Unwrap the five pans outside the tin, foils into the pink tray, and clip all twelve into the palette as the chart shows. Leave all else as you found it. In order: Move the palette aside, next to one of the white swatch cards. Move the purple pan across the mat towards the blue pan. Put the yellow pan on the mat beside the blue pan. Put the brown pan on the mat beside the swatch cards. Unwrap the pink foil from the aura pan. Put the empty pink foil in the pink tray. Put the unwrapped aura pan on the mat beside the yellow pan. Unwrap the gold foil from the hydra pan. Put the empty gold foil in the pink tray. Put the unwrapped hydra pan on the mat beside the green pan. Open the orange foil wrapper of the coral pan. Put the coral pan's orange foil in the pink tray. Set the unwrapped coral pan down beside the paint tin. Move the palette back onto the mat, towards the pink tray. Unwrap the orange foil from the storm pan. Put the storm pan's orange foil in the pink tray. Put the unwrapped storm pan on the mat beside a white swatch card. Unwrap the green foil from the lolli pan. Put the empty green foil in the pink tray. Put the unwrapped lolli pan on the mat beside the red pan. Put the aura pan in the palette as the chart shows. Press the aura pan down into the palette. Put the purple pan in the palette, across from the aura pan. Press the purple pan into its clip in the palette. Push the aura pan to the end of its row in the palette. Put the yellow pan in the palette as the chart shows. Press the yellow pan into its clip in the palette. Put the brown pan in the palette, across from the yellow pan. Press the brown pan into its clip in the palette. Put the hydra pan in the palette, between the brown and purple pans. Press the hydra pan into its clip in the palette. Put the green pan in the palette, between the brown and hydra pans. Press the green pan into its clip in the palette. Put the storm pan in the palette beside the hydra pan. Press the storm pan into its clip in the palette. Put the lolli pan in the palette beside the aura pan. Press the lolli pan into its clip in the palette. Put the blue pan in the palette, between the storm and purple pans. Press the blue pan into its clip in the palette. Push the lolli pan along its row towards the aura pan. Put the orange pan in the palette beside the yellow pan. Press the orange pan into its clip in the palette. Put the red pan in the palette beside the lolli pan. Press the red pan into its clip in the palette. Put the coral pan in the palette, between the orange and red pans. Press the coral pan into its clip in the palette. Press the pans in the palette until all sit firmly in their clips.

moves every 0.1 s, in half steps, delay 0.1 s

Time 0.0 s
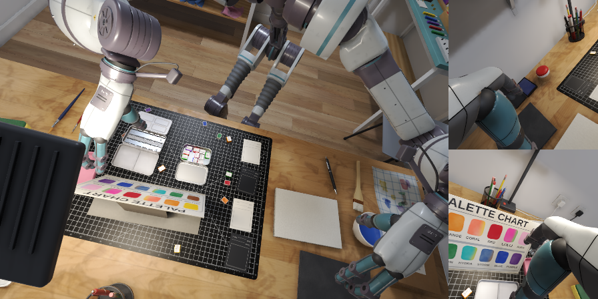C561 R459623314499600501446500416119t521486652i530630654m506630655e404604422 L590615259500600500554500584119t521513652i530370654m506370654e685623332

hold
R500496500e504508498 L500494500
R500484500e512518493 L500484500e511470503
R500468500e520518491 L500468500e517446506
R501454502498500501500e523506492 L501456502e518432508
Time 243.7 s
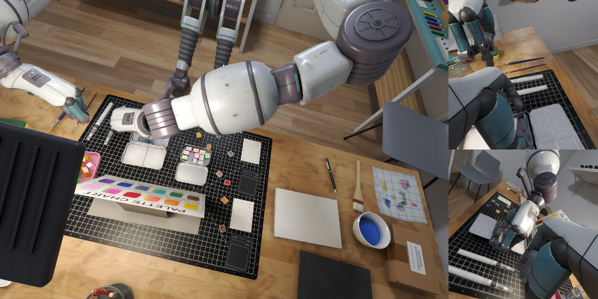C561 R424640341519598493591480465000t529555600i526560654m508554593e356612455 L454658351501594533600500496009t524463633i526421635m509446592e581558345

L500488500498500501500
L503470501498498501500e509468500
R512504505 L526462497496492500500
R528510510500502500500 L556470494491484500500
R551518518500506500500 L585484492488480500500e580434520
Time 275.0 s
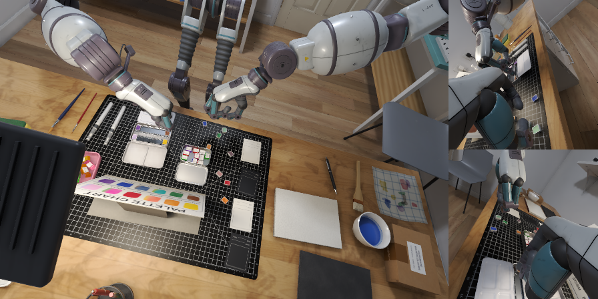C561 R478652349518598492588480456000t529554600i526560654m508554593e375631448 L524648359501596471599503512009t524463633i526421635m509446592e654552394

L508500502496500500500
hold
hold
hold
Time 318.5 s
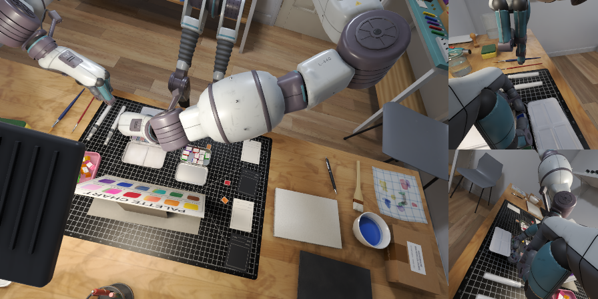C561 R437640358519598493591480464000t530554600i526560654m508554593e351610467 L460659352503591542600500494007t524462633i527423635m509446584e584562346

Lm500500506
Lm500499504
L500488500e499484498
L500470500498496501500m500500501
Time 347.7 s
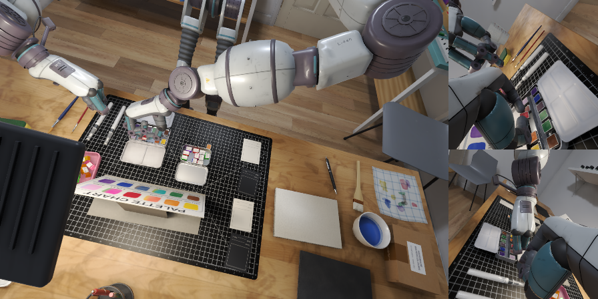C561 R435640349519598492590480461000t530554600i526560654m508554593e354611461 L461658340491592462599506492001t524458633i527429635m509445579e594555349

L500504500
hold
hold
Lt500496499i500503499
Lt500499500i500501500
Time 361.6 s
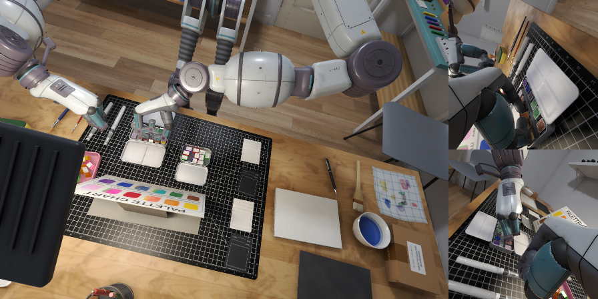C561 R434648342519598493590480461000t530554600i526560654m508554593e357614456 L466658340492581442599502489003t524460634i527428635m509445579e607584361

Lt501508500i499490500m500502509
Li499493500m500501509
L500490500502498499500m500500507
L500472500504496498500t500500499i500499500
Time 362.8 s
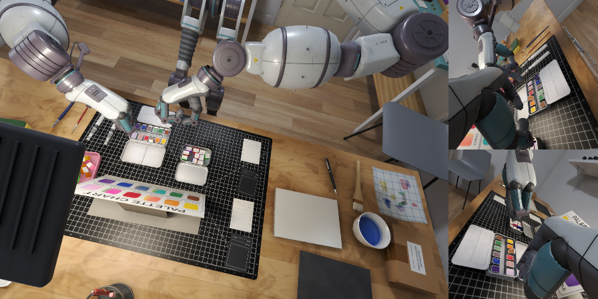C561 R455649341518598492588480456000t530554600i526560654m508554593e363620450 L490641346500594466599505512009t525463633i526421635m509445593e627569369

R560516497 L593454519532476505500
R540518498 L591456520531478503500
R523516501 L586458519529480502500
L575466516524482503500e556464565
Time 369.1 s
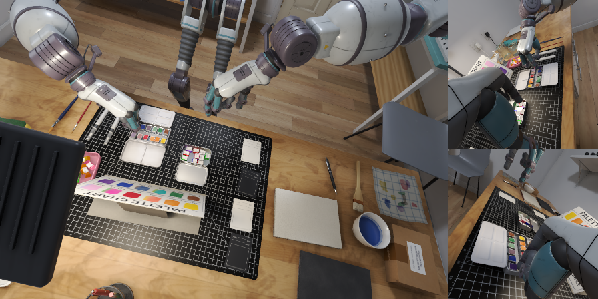C561 R454656350517598491587481454000t530555600i526561654m508554593e362622459 L521627355499600500592501538053t522493653i521392654m509445593e654553395

R501498497
R507492496i500498499
R519494497
R529500498i500497500
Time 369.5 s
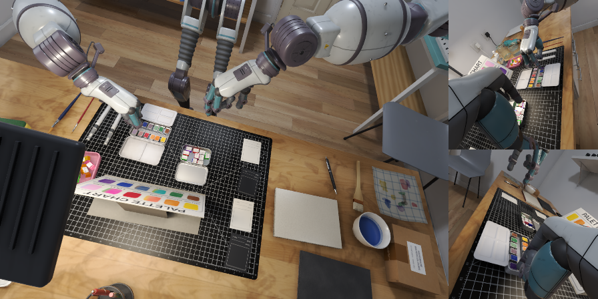C561 R455656351517598491586481454000t530555600i526559653m508554593e362621460 L521627355499600500592501538053t522493653i521392654m509445593e655553395

R520510498
R506512499i500499500
R500500500i500501500
R506492499i500502501
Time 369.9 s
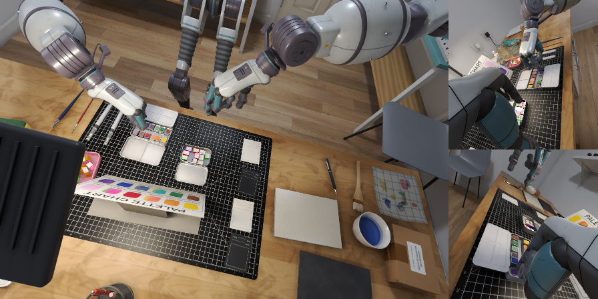C561 R458657351517598491587481454000t530554600i526558653m508554593e364623458 L521627355499600500592501538053t522493653i521392654m509445593e655553395

R525494495
R534502495
R521512497
R506512499
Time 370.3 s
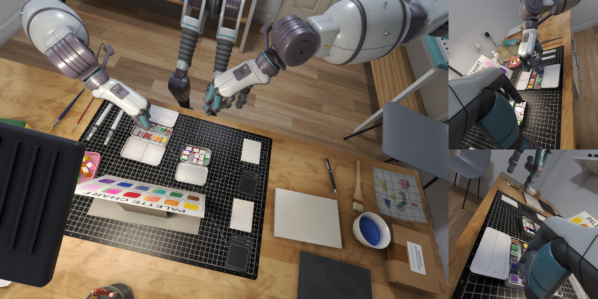C561 R462656350517598491587481454000t530554600i526560654m508554593e366625456 L521627355499600500592501538053t522493653i521392654m509445593e655553395

R498504501
R506498499i499501500
R523498496
R532502496
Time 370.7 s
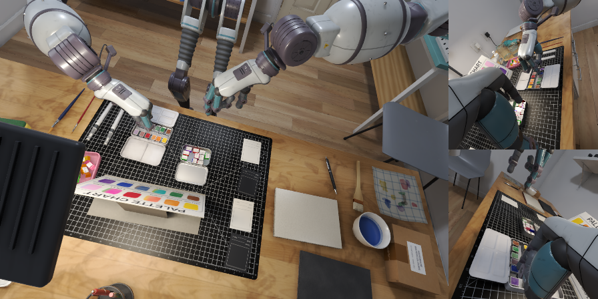C561 R463656350517598491586481454000t530554600i526560654m508554593e366625456 L521627355499600500592501538053t522493653i521392654m509445593e654553395

R521512497
R507512501i500501500
R500504500
R506498499
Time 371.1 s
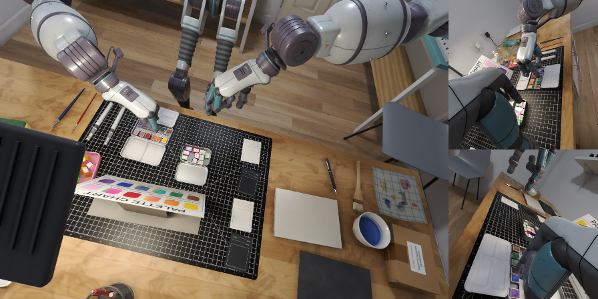C561 R468656350517598491586481454000t530554600i526559653m508554593e369627453 L521627355499600500592501538053t522493653i521392654m509445593e655553395

R523498496i500503501
R532502496i499503501
R521510497i500501501
R506512499
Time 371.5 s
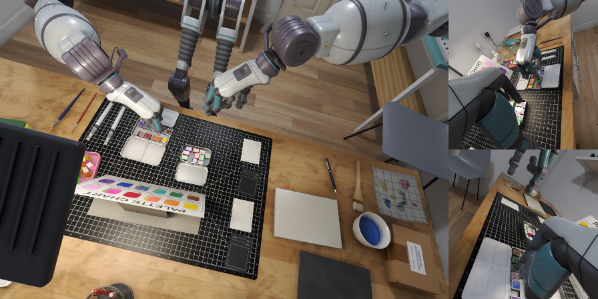C561 R471656349517598491587481454000t530554600i526560654m508554593e371628451 L521627355499600500592501538053t522493653i521392654m509445593e655553395

R500500500i500501500
R506494499i500499500
R523496496i499500500
R532502496i500499500
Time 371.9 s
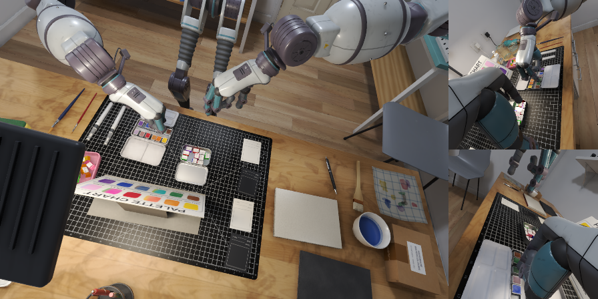C561 R473656349517598491586481454000t530555600i526560654m508554593e372629451 L521627355499600500592501538053t522493653i521392654m509445593e654553395

R521512497i499500500
R506512499i499500500
R500502500i500501500
R498494488
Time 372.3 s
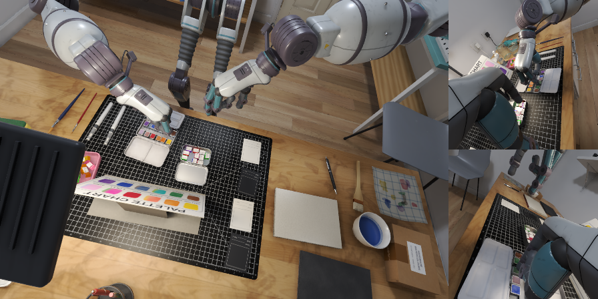C561 R477657348517598491587481454000t530554600i526558653m508554593e374630449 L521627355499600500592501538053t522493653i521392654m509445593e655553395

R494496455
R491502439
R493512458
R497512486i499503501
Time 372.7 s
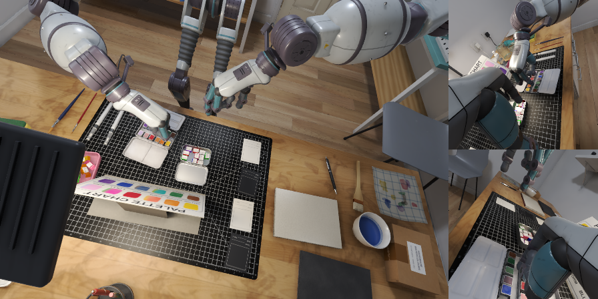C561 R476656341517598491587481454000t530555600i526559653m508554593e376630444 L521627355499600500592501538053t522493653i521392654m509445593e655553395

R498500501
R490494503
R476494502i500500501
R467500502i500498500
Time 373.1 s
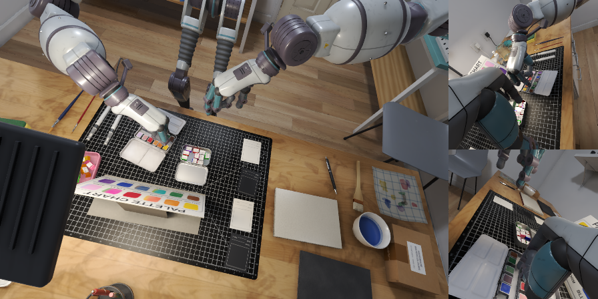C561 R476656340517598491587481454000t530555600i526562654m508554593e377630443 L521627355499600500592501538053t522493653i521392654m509445593e655553395

R477512504
R493516504
R498516501i500497499
hold
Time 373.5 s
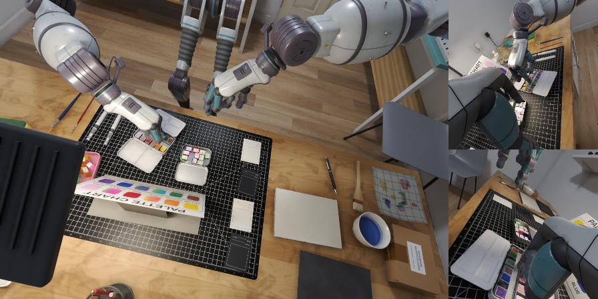C561 R471656340517598491586480454000t530555600i525562654m508554593e374628445 L521627355499600500592501538053t522493653i521392654m509445593e655553395

hold
R498516501
hold
R498508501i501497499
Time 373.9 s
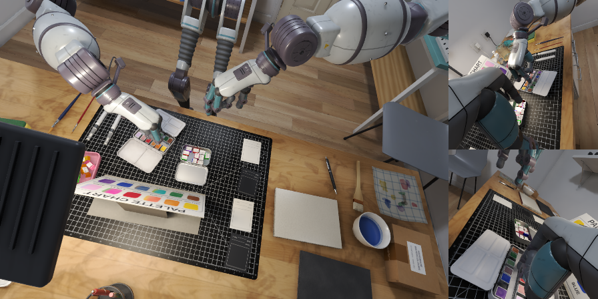C561 R471656340518598491586480454000t530555600i526561654m508554593e374629445 L521627355499600500592501538053t522493653i521392654m509445593e655553395

R498498501
R500496500i501496499
Ri500497499
Ri499500500
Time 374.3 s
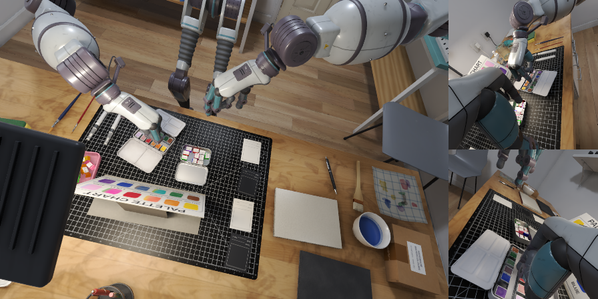C561 R471656340517598491587481454000t530555600i526559653m508554593e374628445 L521627355499600500592501538053t522493653i521392654m509445593e654553395

hold
R500498500
R500484500i500499500
R498466501i500499500
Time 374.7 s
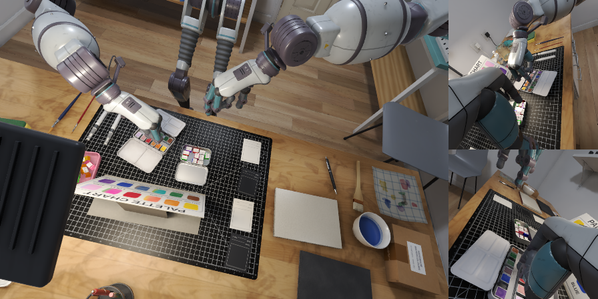C561 R471656340517598491587481454000t530554600i526560654m508554593e374628445 L521627355499600500592501538053t522493653i521392654m509445593e655553395

R483452511500502500500
R463448525501506502500
R442450539501510502500
R427454550504512503500
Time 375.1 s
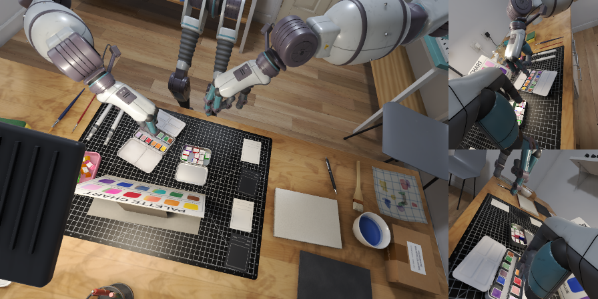C561 R468647342516598491586482452000t530554600i526560654m508554593e370625446 L521627355499600500592501538053t522493653i521392654m509445593e655553395

R421456555504512503500
R421458555504514503500
R422458552502514504500
R423460551505512504500
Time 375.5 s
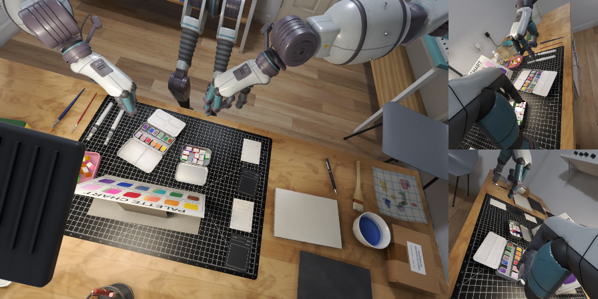C561 R452638353513599491581484444000t530554600i526560654m508554593e357616459 L521627355499600500592501538053t522493653i521392654m509445593e655553395

R432464547504510503500
R442470539504510503500
R458478528502508504500
R471484518501506502500
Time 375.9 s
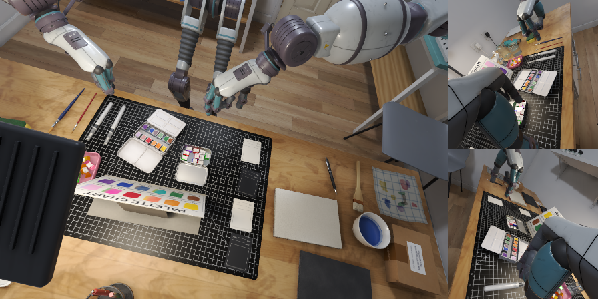C561 R437630363511599491576486437000t530554600i526560654m508554593e347604472 L521627355499600500592501538053t522493653i521392654m509445593e655553395

R485492510
hold
hold
hold
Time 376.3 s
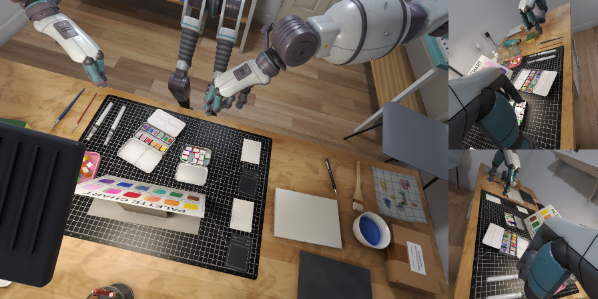C561 R433628365510599491575487435000t530554600i526560654m508554593e344599477 L521627355499600500592501538053t522493653i521392654m509445593e655553395

Rt500501501i500503501
Rt499500516i498519504m500501511
Rt496482543i499537505m498515538
Rt493448551i501551502m497550556
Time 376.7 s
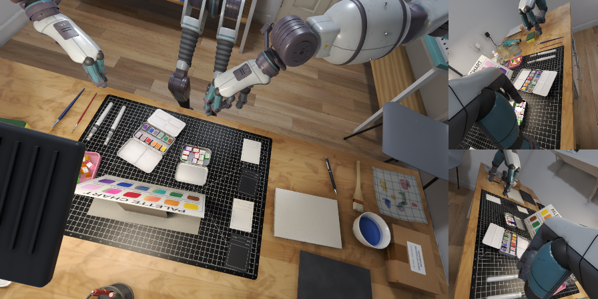C561 R433628365510599492575487435000t530555603i525565655m508554596e344599476 L521627355499600500592501538053t522493653i521392654m509445593e655553395

Rt493436534i504554497m498565546
Rt496455512i505538495m500554522
Rt498477498i504520495m501532503
Rt499491498m500515500
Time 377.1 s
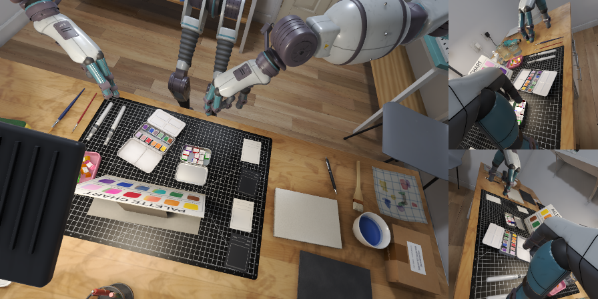C561 R433628365510599492575487435103t522495654i528622656m506615655e344600476 L521627355499600500592501538053t522493653i521392654m509445593e655553395

hold
Rt500497499
Ri500501500
Rt511506502i500505498m500502500
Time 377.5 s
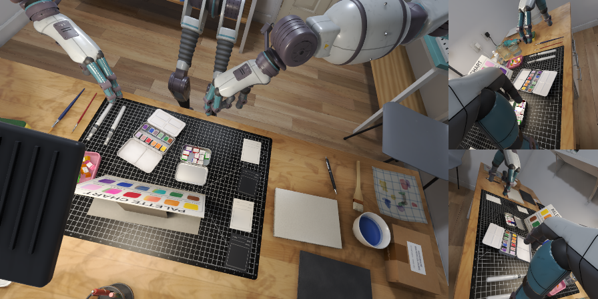C561 R433628365510599492575487435119t521486652i530629653m506630655e344600476 L521627355499600500592501538053t522493653i521392654m509445593e655553395

Rt549536500i502514494m500514498
Rt572573482i505532482m500533491
Rt560602457i506538473m500546481
Rt509606442i505527478m501538479
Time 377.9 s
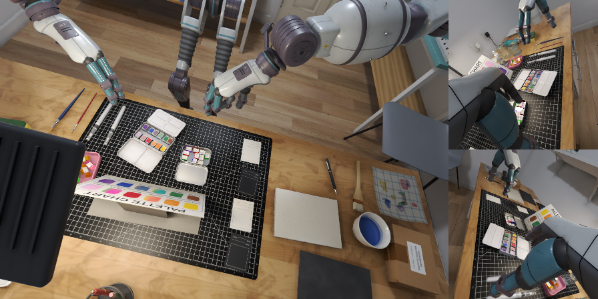C561 R433628365510599492575487435107t570519652i532646646m506646652e344600476 L521627355499600500592501538053t522493653i521392654m509445593e655553395

Rt480572457i503513487m501524481
Rt481531481i502507492
Rt488507498i498498501m500501499
Rt495489509i491468522m499468521
